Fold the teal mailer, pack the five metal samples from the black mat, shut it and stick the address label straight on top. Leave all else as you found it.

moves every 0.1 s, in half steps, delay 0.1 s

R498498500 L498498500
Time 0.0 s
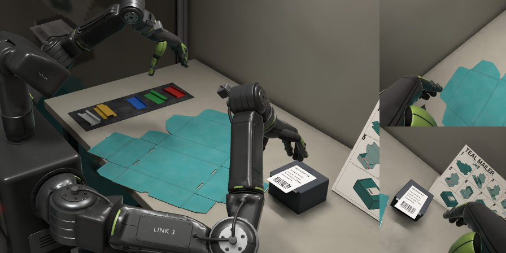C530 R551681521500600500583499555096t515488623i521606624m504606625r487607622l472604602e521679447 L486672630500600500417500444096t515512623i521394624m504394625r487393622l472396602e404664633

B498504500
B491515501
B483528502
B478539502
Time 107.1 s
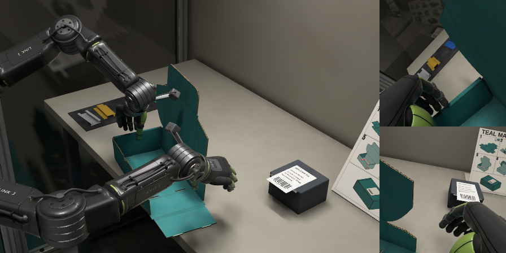C530 R515710542488588546591491540058t515510625i521583625m504583625r487584622l473585609e440674460 L462711610496600508532509406037t515478625i521427626m505426626r488427622l472426610e416643625

L494484500498500500500i500501500m499501500
hold
Lm500501500
L500500502i500501500
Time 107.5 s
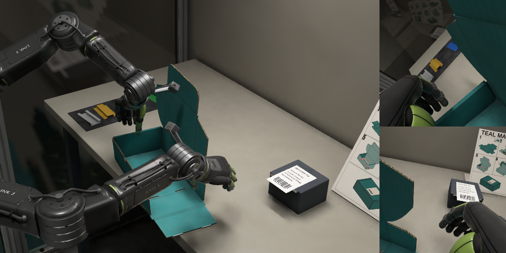C530 R515710541489588546591491540058t515510625i521583625m504583625r487584622l473585609e440673460 L462709609495600508532509406036t515478625i521427626m504427626r488427622l472426610e415642626

Lt500498500i500503500m500503500r500502500l500501500
L494510504t500495499i500503499m500502499
L488524505t500498500i500502500m500502500
L490530505
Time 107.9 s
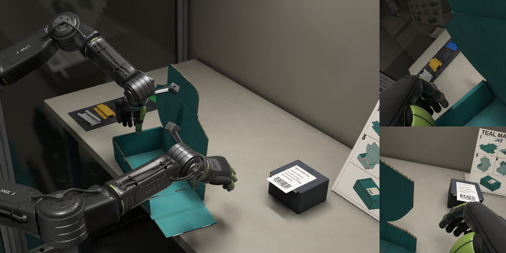C530 R514710541489588546591491540058t515510625i521583625m504583625r487584622l473585609e440673460 L461712610496600508532509406030t515475624i521431625m504430625r488429622l472427610e415643627

L494528504e506510496
L498526502
L498522500
L498522500i500499500m500499500
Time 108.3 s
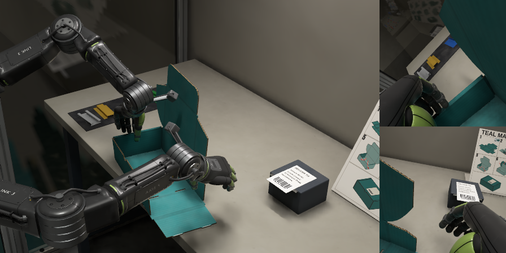C530 R514710541489588546591491540058t515510625i521583625m504583625r487584622l473585609e440674460 L461716610496600509532510406030t515476624i521431625m504431625r488429622l472427610e416645626

L498522500
hold
Lm501499501
hold
L498524500
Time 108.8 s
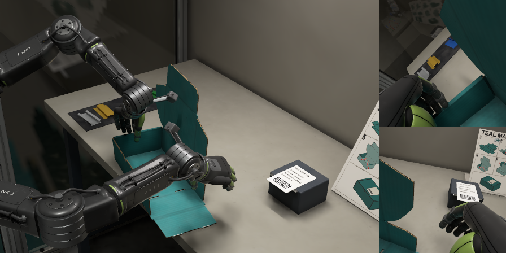C530 R514710541489588546591491540058t515510625i521583625m504583625r487584622l473585609e440674460 L461717610496599510532511406031t515476625i521430625m504430625r488429622l472427610e417645626

L498528500i500499501
hold
L498530502m500499502
hold
hold
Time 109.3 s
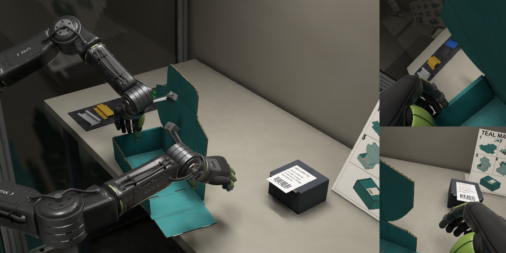C530 R514710541489588546591491540058t515510625i521583625m504583625r487584622l473585609e440674460 L461717610496599511532511406031t515476625i521431625m504431624r488429622l472427610e417645625

L498522500t500502500i500497502m500497502r500499500l500499500
L500486496i500495502m500495502r500498500
L500452494m500495502
L500450496i500499500m500498500
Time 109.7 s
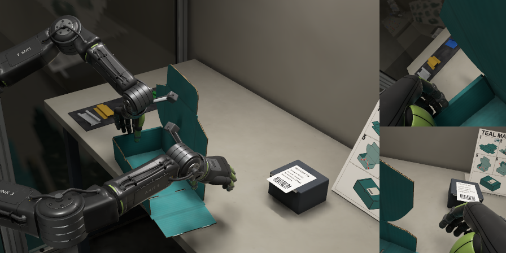C530 R515710542488588546591491540058t515510625i521583625m504583625r487584622l473585609e440674460 L461714610495599509532510406036t515478625i521427627m504427626r488428622l472426610e416643626

R494494500502500500500 L494474498i500501499m500501499
hold
hold
L502502498496528500500t500504500i500497500m500498500r500497500l500496500
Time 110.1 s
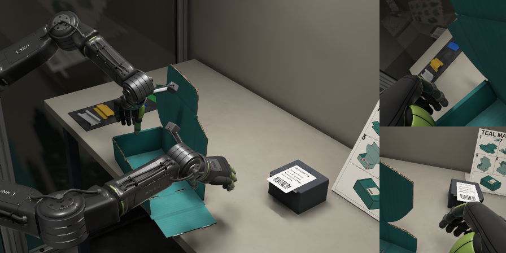C530 R514710541488588546591491540058t515510625i521583625m504583625r487584622l473585609e440674460 L461709609495600508532509406036t515478624i521428626m504427626r488427622l472426610e415642626

L504504494494556500500e482482521
L505502492494564500500t500503500
L502500494494564500500
L504502494494566500500
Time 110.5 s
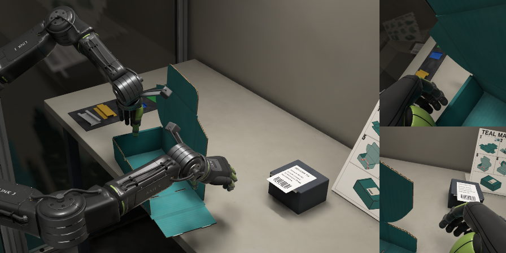C530 R514710542488588546591491540058t515510625i521583625m504583625r487584622l473585609e440674460 L462710608498600505493505400041t515481624i521425626m504425626r488424622l472422610e411639632

L507502492492566499500
L505502492494564500500e473498542
L505504492496564498500e471500542
L505504492498564500500e473506542
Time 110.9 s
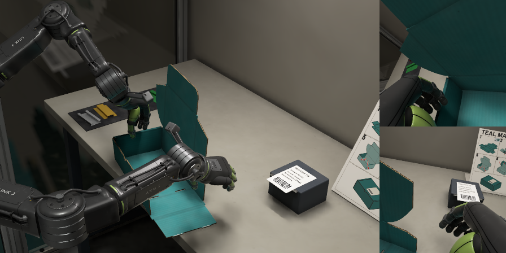C530 R515710542488588546591491540058t515510625i521583625m504583625r487584622l473585609e440674460 L464711606499600501446500416042t515482624i521425626m504425626r488424622l472422610e404638642

L507502492498564500500e475512544
L509502493498564500500e475516544
L507506492500566500500e475520542
L505508492500566498500e475522540
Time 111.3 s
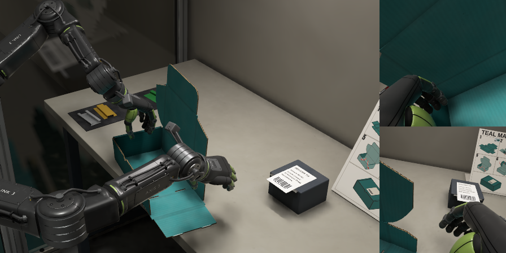C530 R515710542488588546591491540058t515510625i521583625m504583625r487584622l473585609e440674460 L466712604499600500416499446042t515482624i521425626m504425626r488424622l472422610e400640649

R496500500 L505510492500564498500
R496504500 L502522494500564500500
R494510498 L500534498500564500500
R492514499 L498548500498564500500
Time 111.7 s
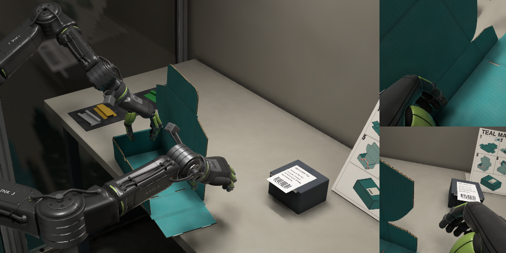C530 R514711542488588546591491540058t515510625i521583625m504583625r487584622l473585609e440674459 L467717602500600501400500500042t515482624i521425626m504425626r488424622l472422610e394648659

R492518499 L496558500498560500500e494540522
R494518498 L494560500500548500500
R494516498e500502500 L496558498500534500500
R496514498 L498558500500518500500
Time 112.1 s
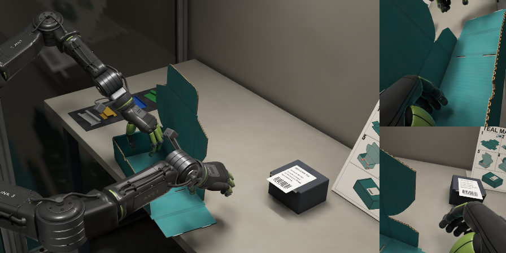C530 R513715541488588546591491540058t515510625i521583625m504583625r487584622l473585609e440676458 L467728602500600500407500537042t515482624i521425626m504425626r488424622l472422610e394654662

R498512500 L498552500
L496530500
L494520502
hold
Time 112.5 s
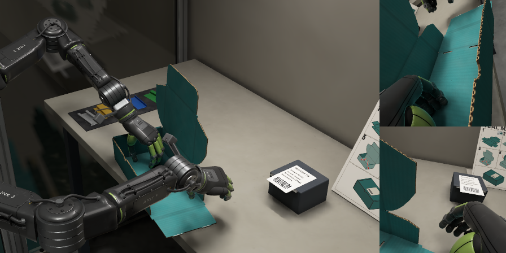C530 R513717541488588546591491540058t515510625i521583625m504583625r487584622l473585609e440676458 L467736601501600500410501544043t514483624i521425626m504425626r488424622l472422610e396659662

Lt501498500
hold
Lt502497501m500499500
R500498500
R502500498 Lt502497500
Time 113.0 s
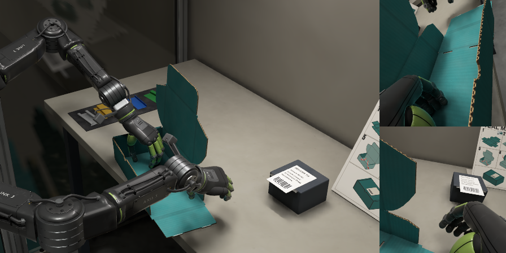C530 R513718541488588546591491540058t515510625i521583625m504583625r487584622l473585609e440676459 L467736601500600500410500544043t514483624i521425626m504425625r488424622l472422610e396659662

Lt502497500
Li501499500
Lt503496500
hold
R497512520 Li500499500
R492538552 Lt503496500
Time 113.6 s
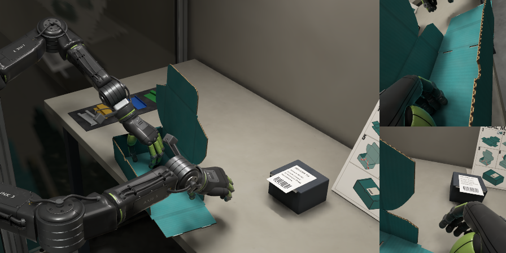C530 R513718541489588546591491540058t515510625i521583625m504583625r487584622l473585609e440677460 L467736601500600500410500544043t514483624i521425625m504425625r488424622l472422610e396659662

R479548567496500500500
R462532557494500498500 Lt503495500
R441510540486502493500e500460502
R424500521475502488500e498440500 Lm499501500
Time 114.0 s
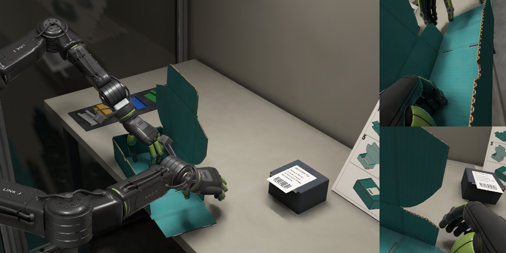C530 R507726554489590543591491540058t515510625i521583625m504583625r487584622l473585609e442675464 L467736601500600500410500545043t515483624i521425625m504425625r488424622l472422610e396659662

R418496520465502481500
R419498534460500473500
R436500555466498465500 Lt504494500
R459508573481494458500i501498500
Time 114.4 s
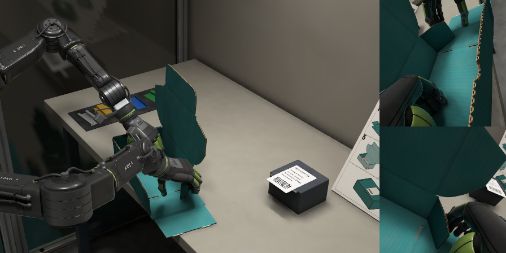C530 R492726558503597522590488541058t515510625i521584625m504583625r487584622l473585609e442666467 L467736601500600500410500545043t514482624i521425625m503425625r488424622l472422610e396659662

R482512581497492458500i501498500
R508514581509494461500i501498500e517548563
R518512559512496473500e511538547 Li500501500m501500500
R512506529507498486500i500501500m500501500e504518522
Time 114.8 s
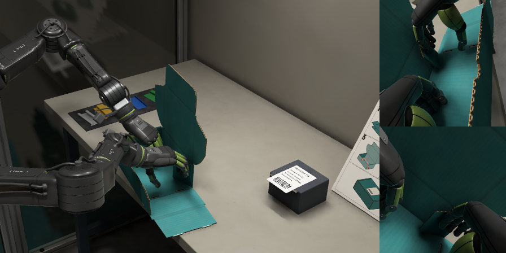C530 R489728574532593518581463545057t515510625i521582625m504582625r487584622l473585609e447671481 L467736601500600500410500545042t515482624i521424625m503425625r488424622l472422610e396659662

R504500506502498496500e500506500
Rm500503501e500504500
R501476490495498508500m500504501 Li500502500
R497436480486498521500m500504501 Lt504497500
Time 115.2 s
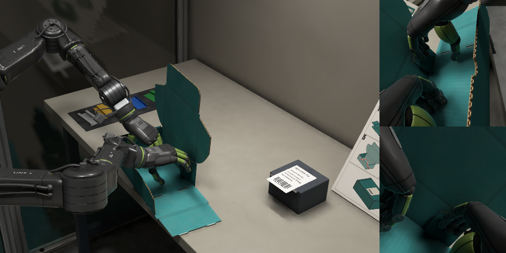C530 R490729578537590521578457545056t515510625i521583625m504581625r487584622l473585609e447674483 L467736602500600500410500544041t515480624i521423625m504425625r488424622l472422610e396659662

R489418465482496529500m500503500
R478428450484494527500e477416462
R471454432488494523500m500499500 Lt504497500i500503500
R464478417491496517500m500498500
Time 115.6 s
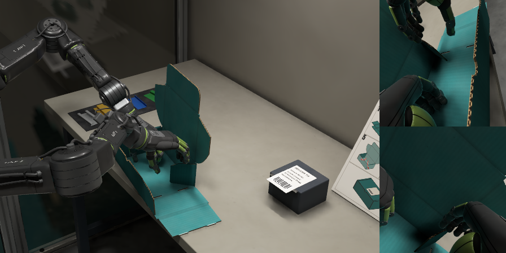C530 R486714569519598511583478552058t515510625i521583625m504585626r487584622l473585609e442656475 L467736602500600500410500545041t515480624i521424625m504425625r488424622l472422610e396659662

R462500411491496513500 Lt503498500
R466516417493496512500 Li500503500
R474540438495498510500e482512449
R483566463496498506500e496526476
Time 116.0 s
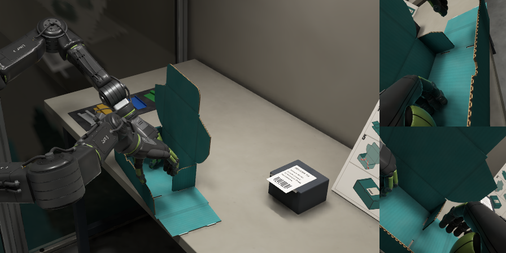C530 R479714553510599507583488554058t515510625i521583625m504583626r487584622l473585609e438655462 L467736601500600500410500545041t515481624i521425625m504425625r488424622l472422610e396659662

R507562492e510528505 Lt504498500
R541530519e518516529
R557504542e522504550
R550496556e524500562 Li500503500
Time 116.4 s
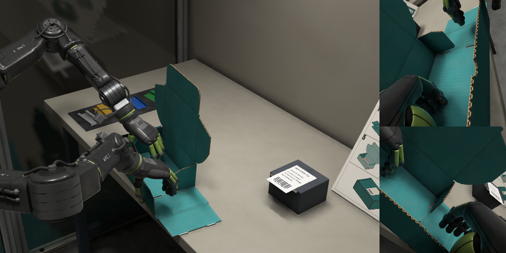C530 R483725551508600505583491555058t515510625i521583625m504583626r487584622l473585609e441660465 L467736601501600500410501545042t515481624i521425625m504425625r488424622l472422610e396659662

R531496564498500502500e523500572
R511498571496500506500t502503500e519496574
R489500569493500510500t503501500i500499500m500499500r500496500l500497500 Lt504497501i501502500
R469502564491500513500t502506500i500497500r500499500l500500501
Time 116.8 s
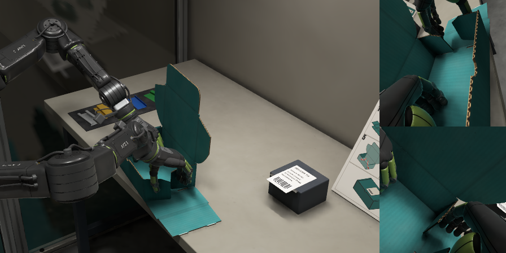C530 R489725563505600503583495556059t513508624i521583625m504583626r487584622l473585609e444660477 L467736601501600500410501545042t515482624i521425626m504425625r488424622l472422610e396659662

R450506550489500517500t502508500i500496500m500498499r500501500l500501500
R435508533487502519500t502506500i500498500
R445508518489502515500i500501500
R471502506t501498500m500501500 Li499501499
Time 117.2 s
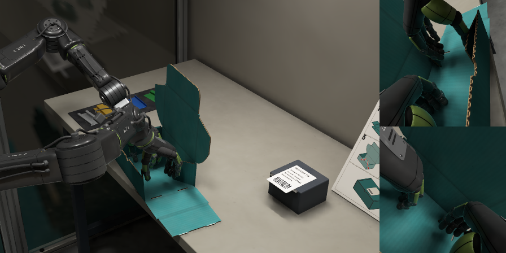C530 R478726574492600495583510555048t514517624i521579625m504581625r487583622l473585609e446659490 L467735601500600500410500544041t515481625i522426626m504425625r488424622l472422610e396659662

Rt501495500i500502500
hold
R505480490502500496500t502495500i500501500m500502500e495484488 Lt502499500i500498500
R514446475507500488500t502493500i500502500r500501500l500501500e489468461 Li500498501
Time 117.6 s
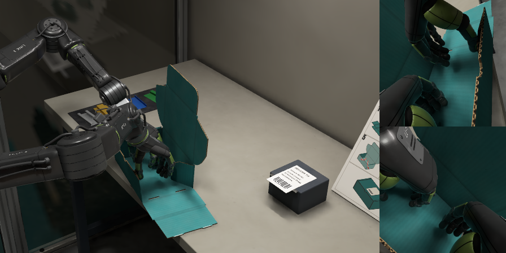C530 R475727575489599493582513555048t513518624i521581625m504581625r487584622l473585609e446659491 L467736601499600500410499545040t516481625i521427625m504425625r488424622l472422610e396659662

R519426457513500481500t501492500i500503500m500503500e485466435
R520432443516500477500i500503500r500502500l500502500e480472418
R521450431518500475500t500496500 Lt501499500
R522466419520500471500
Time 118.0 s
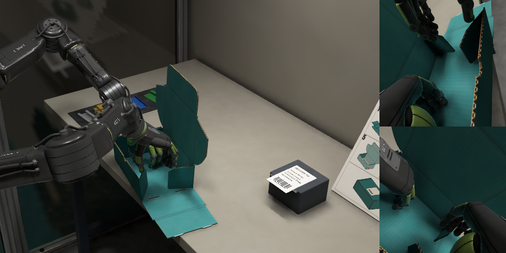C530 R480712566504600503583495556059t515510624i521584625m504584625r487585622l473587609e441652474 L467736601500600500410500545040t516481624i521426625m504425625r488424622l472422610e396659662

R521476411520500469500
R519482407520500471500 Lt501500500i501498500
R513488429516500477500
R506494468
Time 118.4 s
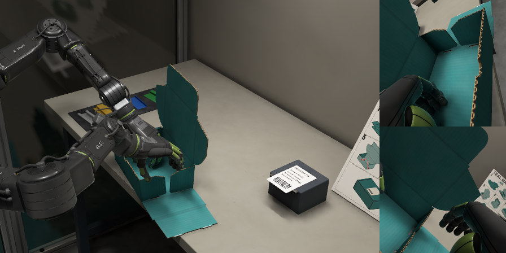C530 R485707547526595517579469553061t515509624i521585625m504584625r487586622l473588609e433659450 L467736601500600500410500544041t516481624i521426625m504425625r488424622l472422610e396659662

Lt501499501
Lt501499501
R500500502500500500500 Li500498501m499499500
Lt500500501
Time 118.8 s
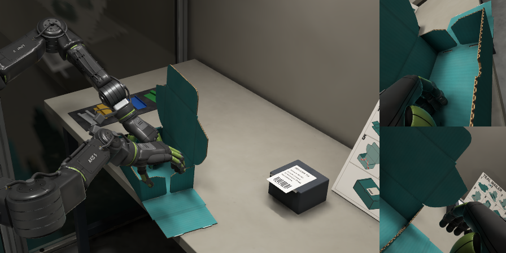C530 R485707545529594519578466552061t515509624i521585625m504584625r487586622l473588609e432659450 L467736601500600500410500544041t516481624i521425625m504425625r488424622l472422610e396659662

hold
R497506492504502494500t500506500i500495500m500495500r500495500l500494500 Li500497500
R488520479515504485500e483540463 Lm501500500
R480530470522506478500t500502500i500499500m500500501r500495500e474560448
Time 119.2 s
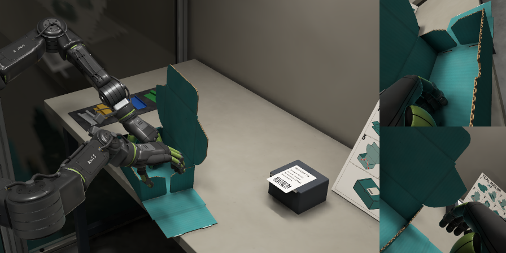C530 R485707544531593520578463551059t515510624i521584625m504583625r487585622l473586609e432661448 L467735601500600500410500544041t515481625i521425626m503424625r488424622l472422610e396659662

R476532468524508476500t500507500i500497500m500499500
R476530468526508476500t500499500i500499500m501500500 Lt501501500
R478530468526508474500t500505500i500496500m500497500
R482534471524508474500t500498500i499500500m500499500 Li500500501
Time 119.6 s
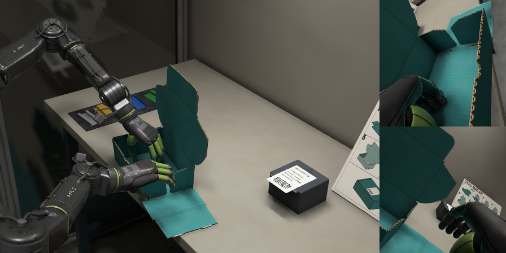C530 R480714537550579535570439537050t515515624i521579625m504581625r487580622l473582609e423680436 L467736601500600500410500544042t515481625i521424625m504424625r488424622l472422610e396659662

R484538473522508474500t500499500i500501500 Li500500501
R489546479520510473500i500501500
R497556486520512473500e495562510 Li500500499
R501562492520514473500e506564525
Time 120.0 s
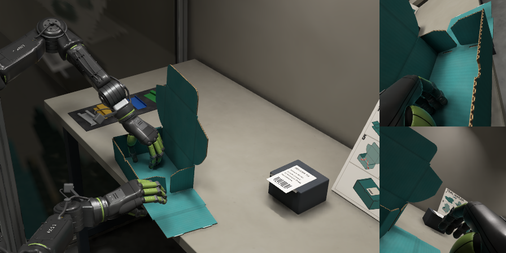C530 R478721532565564542560423523050t515515624i521579625m504580625r487580622l473582609e418690433 L467735601501600500410501545042t515482624i521424626m504424625r488424622l472422610e396659662

R503564492518514473500e508568533
R502550496514512479500
R502524500507506488500
hold
